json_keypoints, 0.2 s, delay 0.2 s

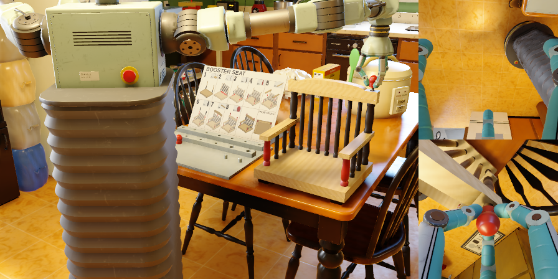R 221 -793 341, 0 0 -100, -42 -91 0, 19, tips 0 -17 145, 15 8 145, -16 9 145. L 511 253 464, 0 0 -100, 0 -100 0, 142, tips 0 82 147, 71 -41 147, -71 -41 147. Base. Camera -1219 -295 712, 93 2 -36, 2 -100 -2
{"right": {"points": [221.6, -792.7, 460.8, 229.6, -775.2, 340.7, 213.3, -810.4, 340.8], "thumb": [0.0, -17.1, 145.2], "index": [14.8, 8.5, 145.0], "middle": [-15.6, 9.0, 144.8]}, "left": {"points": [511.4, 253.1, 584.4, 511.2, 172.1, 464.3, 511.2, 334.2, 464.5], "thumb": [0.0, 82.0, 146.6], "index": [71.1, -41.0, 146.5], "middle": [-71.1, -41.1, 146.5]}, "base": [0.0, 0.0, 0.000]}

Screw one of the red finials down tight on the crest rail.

{"right": {"points": [221.8, -791.8, 451.9, 226.8, -780.9, 331.9, 216.5, -802.9, 331.9], "thumb": [0.0, 1.8, 135.2], "index": [-9.1, -4.6, 129.1], "middle": [7.5, -4.8, 129.8]}, "left": {"points": [511.2, 253.2, 584.4, 511.0, 172.2, 464.4, 511.0, 334.3, 464.5]}}
